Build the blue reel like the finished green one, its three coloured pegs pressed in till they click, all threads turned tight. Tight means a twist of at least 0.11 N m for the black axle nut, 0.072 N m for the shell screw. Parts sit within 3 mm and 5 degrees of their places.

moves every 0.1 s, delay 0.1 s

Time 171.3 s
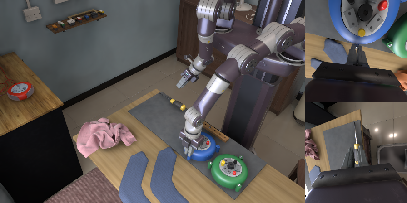C542 R541716523451587509566530569016e562598503 L547733423500600500573500432007e586622446

L501498501
L500498501
L499498501
L500500500
L500501500
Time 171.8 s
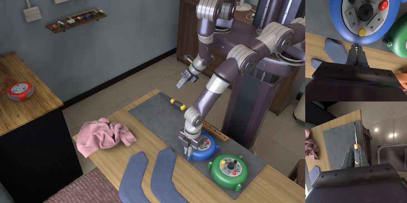C542 R541716523451587509566530569016e562598503 L546732424500600500573500432007e586623446

L500501500
hold
hold
L501499500
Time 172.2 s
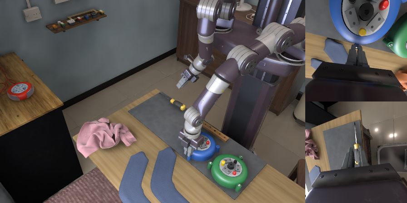C542 R541716523451587509566530569016e562598503 L546733423500600500573500432007e586623446

L501498500
L503498498
L505498497
L504500498
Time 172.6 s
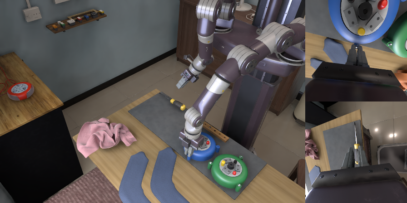C542 R541716523451587509566530569016e562598503 L547732423500600500573500432007e587622446

L502501500
L501501501
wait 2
L501499501
L501498501
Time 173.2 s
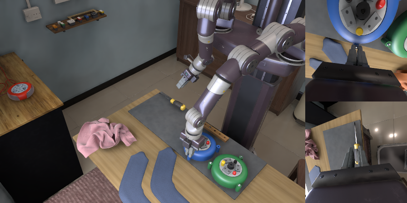C542 R541716523451587509566530569016e562598503 L547733422500600500573500432007e587622446

L499498500
hold
L499500500
L500501500
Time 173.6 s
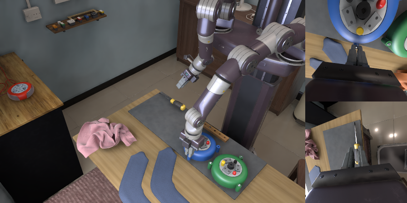C542 R541716523451587509566530569016e562598503 L547732422500600500573500432007e587623446

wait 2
L501499500
L501498500
L501498502
L502498504
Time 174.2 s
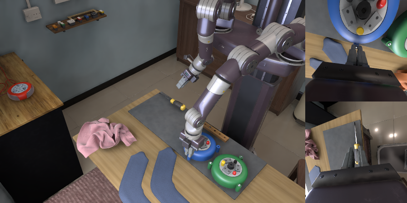C542 R541716523451587509566530569016e562598503 L547732422500600500573500432007e587622446

L502500504
L502501502
L501501501
hold
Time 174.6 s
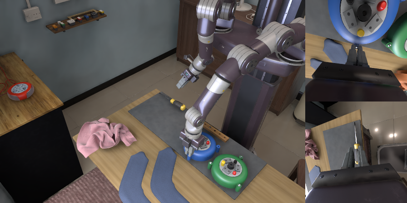C542 R541716523451587509566530569016e562598503 L547733423500600500573500432007e587622446

hold
L501499500
L501498500
L499498498
L498498497
L499500498
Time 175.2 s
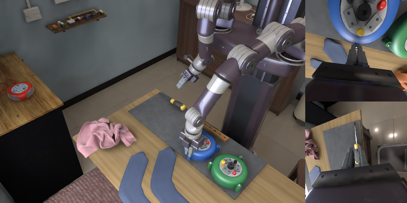C542 R541716523451587509566530569016e562598503 L547732423500600500573500432007e587623446

L500501499
L501501500
hold
hold
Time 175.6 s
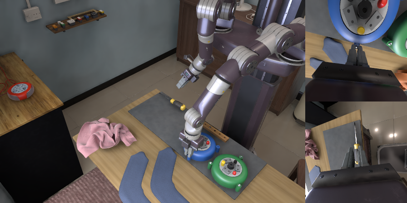C542 R541716524451587509566530569016e562598503 L546733422500600500573500432007e587623446

L501499500
L501498500
hold
L500498500
hold
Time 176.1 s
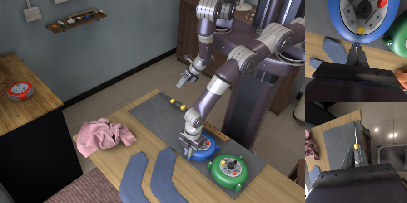C542 R541716523451587509566530569016e562598503 L546732422500600500573500432007e587623446

hold
L501493501
L501488501
L502489502
L503493503
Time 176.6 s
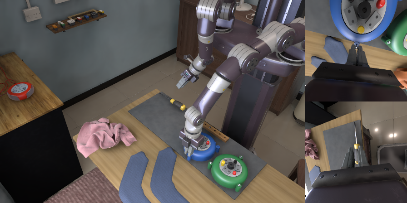C542 R541716523451587509566530569016e562598503 L546729422500600500573500432007e587619446

hold
L501498501
hold
hold
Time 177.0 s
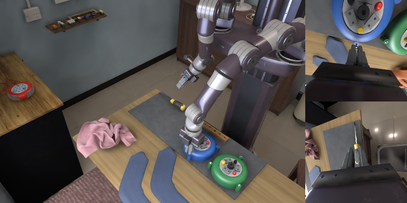C542 R541716523451587509566530569016e562598503 L547728423500600500573500432007e587618446

L501500500
L501501500
L500503500
L500505500
L500505500
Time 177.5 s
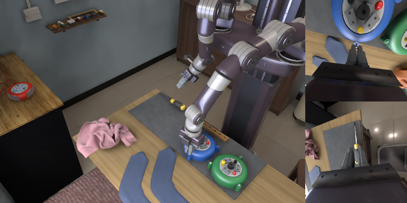C542 R541716523451587509566530569016e562598503 L546729423500600500573500432007e587620446

L500503500
L501502500
L501501500
L501501501
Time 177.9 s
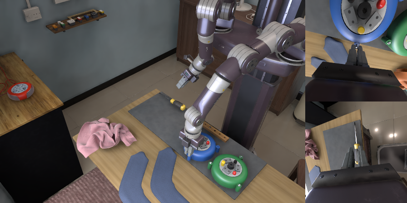C542 R541716523451587509566530569016e562598503 L546731422500600500573500432007e587622446

L501501501
L501502500
hold
L501501501
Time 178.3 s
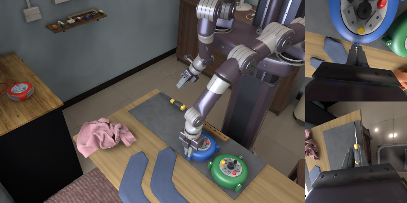C542 R541716523451587509566530569016e562598503 L546732422500600500573500432007e587623446

L501502501
hold
L501499501
hold
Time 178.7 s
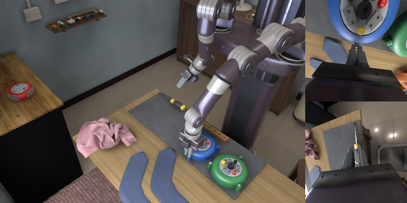C542 R541716524451587509566530569016e562598503 L546733422500600500573500432007e587623446

hold
hold
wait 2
L500498500
L500496500
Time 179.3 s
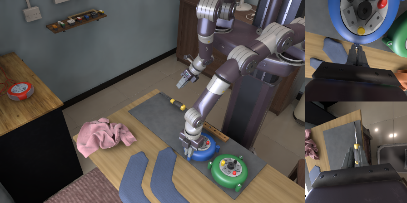C542 R541716523451587509566530569016e562598503 L546732422500600500573500432007e587623446

hold
hold
hold
L501500500
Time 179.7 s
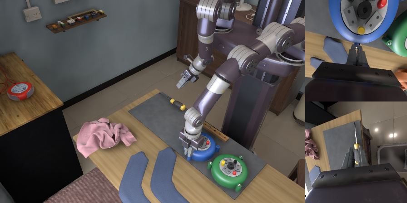C542 R541716523451587509566530569016e562598503 L546732422500600500573500432007e587622446

hold
hold
L500500500
L500501500
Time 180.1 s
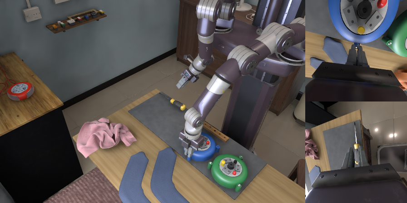C542 R541716523451587509566530569016e562598503 L546732422500600500573500432007e587623446

L500501500
hold
hold
L500499500
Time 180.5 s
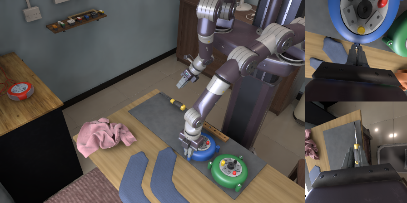C542 R541716523451587509566530569016e562598503 L546733422500600500573500432007e587624446

L500498500
hold
L499498501
L500500501
L500501501
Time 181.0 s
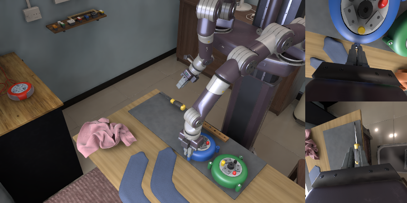C542 R541716523451587509566530569016e562598503 L546732422500600500573500432007e587624446

hold
hold
L501501500
hold
L501499500
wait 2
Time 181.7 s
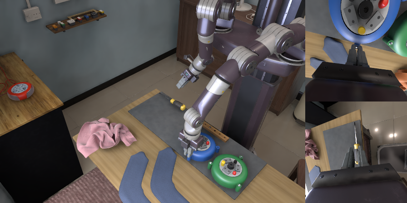C542 R541716523451587509566530569016e562598503 L546733422500600500573500432007e587624446

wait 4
L501498500
hold
L501498499
L501500499
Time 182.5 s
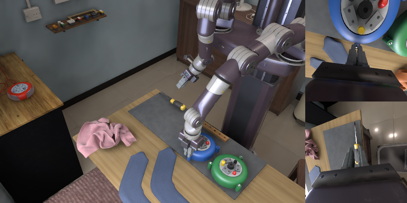C542 R541716523451587509566530569016e562598503 L546732422500600500573500432007e587623446

L501502500
hold
hold
L501499500
L501498500
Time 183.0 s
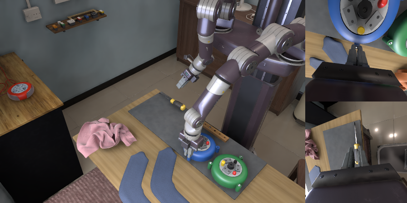C542 R541716523451587509566530569016e562598503 L546733422500600500573500432007e587624446

L502498500
L503498501
L502500501
L502502501
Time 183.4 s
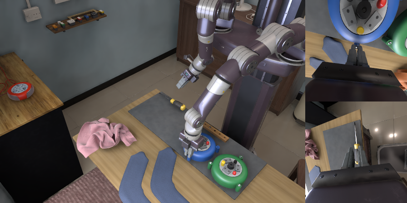C542 R541716523451587509566530569016e562598503 L546732422500600500573500432007e587623446

hold
hold
L501499501
L501498501
L500498502
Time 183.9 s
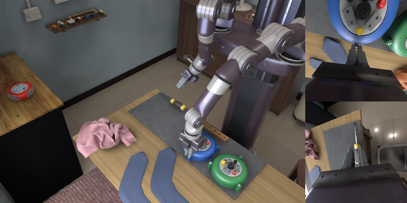C542 R541716523451587509566530569016e562598503 L547732422500600500573500432007e587623446

L499499504
L500500503
L501501501
hold
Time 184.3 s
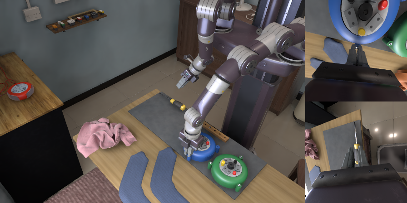C542 R541716523451587509566530569016e562598503 L546733423500600500573500432007e587623446

hold
L501499501
L501498500
L502498500
L502498499
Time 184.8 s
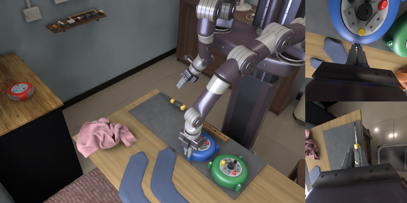C542 R541716523451587509566530569016e562598503 L546732423500600500573500432007e587623446

L502500499
L501501500
L501501501
hold
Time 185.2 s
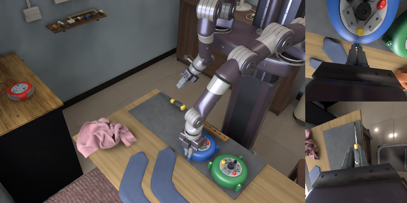C542 R541716523451587509566530569016e562598503 L547733422500600500573500432007e587623446

hold
hold
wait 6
L501500501
L501501501
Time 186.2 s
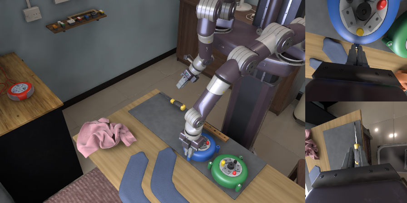C542 R541716523451587509566530569016e562598503 L547733422500600500573500432007e587623446

L501501501
L501499501
hold
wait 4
L501499501500500500510
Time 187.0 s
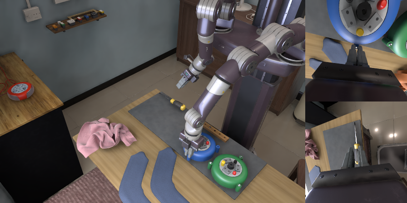C542 R541716523451587509566530569016e562598503 L547733422500600500573500432007e587624446

L501499501500500500508
hold
hold
hold
L501493500
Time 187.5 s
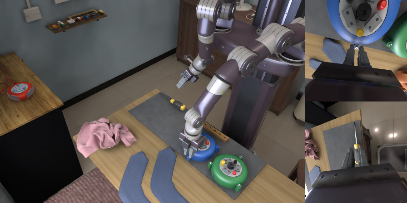C542 R541716523451587509566530569016e562598503 L547733422500600500573500432015e587624446

L501485501500499500503
L507478509502493497500
L516474519505485493500
L524479530507475490500
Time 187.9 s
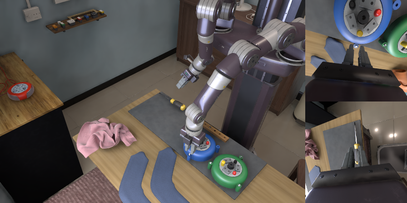C542 R541716523451587509566530569016e562598503 L550725426504600503580498441018e586614447

L531488539507468488500
L535496543504464489500
L536502545499463491500
L535507545495463497500
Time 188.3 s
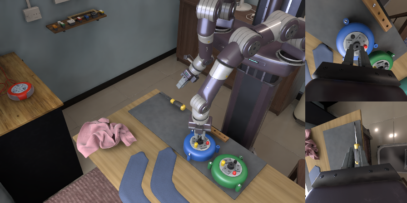C542 R541716523451587509566530569016e562598503 L564723444515598513598487489018e586605452

L534511545491463502500
L531515541490467505500
L527517536491473507500
L521516526494482506500
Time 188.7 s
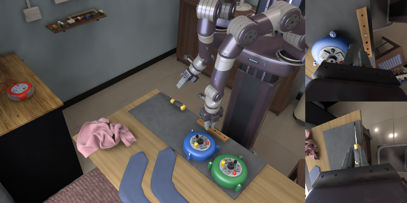C542 R541716524451587509566530569016e562598503 L577729462504600503592495539018e586603464

L514514516497491504500
L507508509499497502500
L503502503
L501500501500500500500
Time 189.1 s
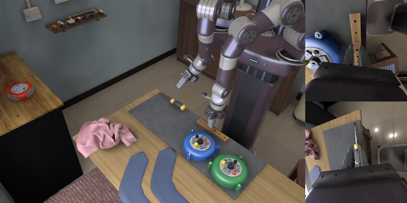C542 R541716523451587509566530569016e562598503 L581733467500600500588500547018e590606469

hold
hold
hold
L501500501
L500502501
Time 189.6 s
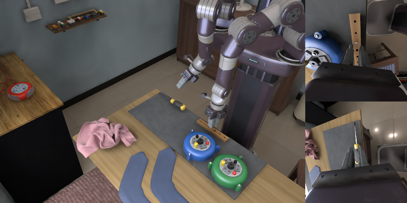C542 R541716523451587509566530569016e562598503 L581733467500600500588500547018e590606469

L499504502
L499504502
L499504502
L500504502
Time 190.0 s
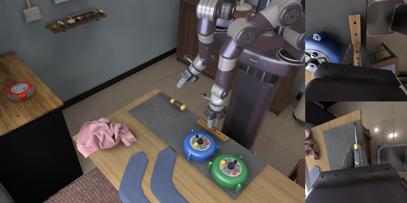C542 R541716523451587509566530569016e562598503 L580735468500600500588500547018e589609470

L501504501
L501504500
L500504500
L501505500
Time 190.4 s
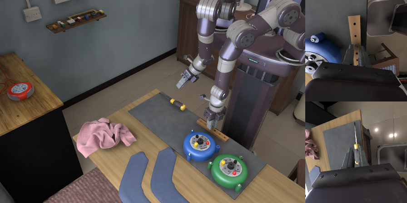C542 R541716523451587509566530569016e562598503 L580737468500600500588500547018e589611470

L501505501
L500504501
L500502500
L501499500
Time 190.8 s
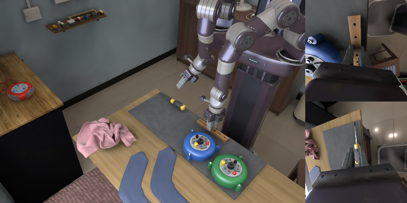C542 R541716523451587509566530569016e562598503 L580739468500600500588500547019e588612470

hold
hold
hold
hold
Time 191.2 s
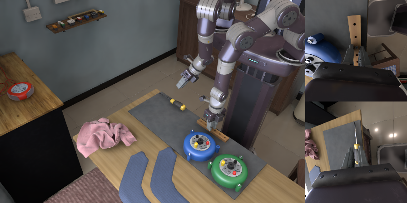C542 R541716523451587509566530569016e562598503 L580739468500600500588500547018e589612470

hold
L500499500500501500481
hold
hold
hold
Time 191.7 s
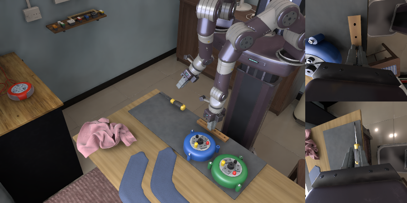C542 R541716523451587509566530569016e562598503 L580739468500600500589500546008e589612470

L501498501
L501488501
L502476499500498500500
L503472488500490500500
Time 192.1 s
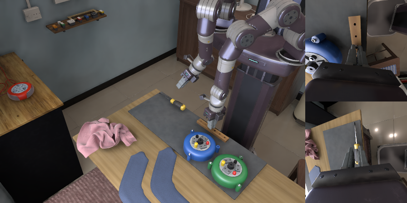C542 R541716523451587509566530569016e562598503 L580734468500600500588500547008e589607470

L504474475500479500500
L505481462500469500500
L506490453500463500500
L507498450500461500500
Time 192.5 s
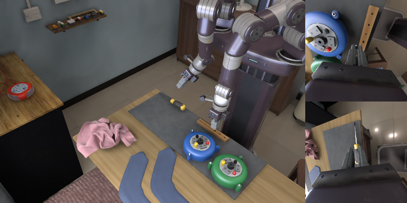C542 R541716523451587509566530569016e562598503 L581725452499600501561500579008e591599456

L507503452500464500500
L506505461499473500500
L505506473499483500500
L503504486499492500500
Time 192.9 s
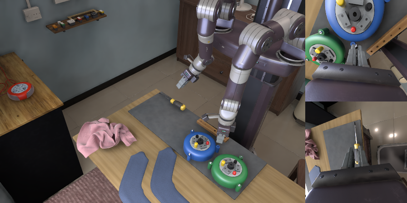C542 R541716523451587509566530569016e562598503 L583727436499600501526499597008e592600443

hold
hold
hold
L501500501
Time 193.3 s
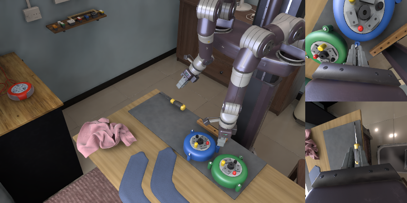C542 R541716523451587509566530569016e562598503 L583728434499600500522500598008e592601440

hold
L502502501
L502503502
L502504503
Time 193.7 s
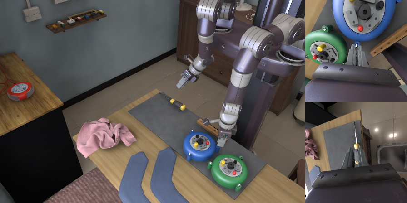C542 R541716523451587509566530569016e562598503 L584729434500600500522500598008e592602440

L501504502500500500500
L501504501
L501503501
L501502501
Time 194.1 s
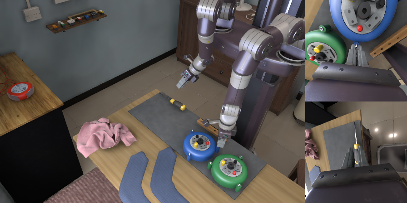C542 R541716523451587509566530569016e562598503 L584731434500600500522500598008e592604440

L501502501
hold
L501501501
L501502501
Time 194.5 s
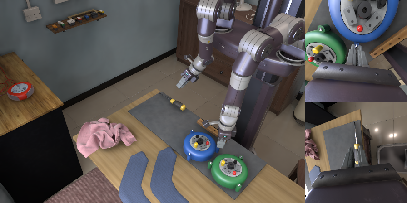C542 R541716523451587509566530569016e562598503 L584732435500600500522500598008e592605440

L501502501
L501501501
L501502501
hold
